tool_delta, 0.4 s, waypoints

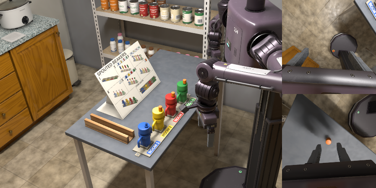R 376 1118 1848, 0 100 1, 16 1 -99, 42. L 178 886 961, 0 100 1, -14 0 99, 110. Base. Camera 1183, -5 58 82, 100 8 0

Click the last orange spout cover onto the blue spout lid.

R501495503499500500500 L499507498501500500500 B500502498
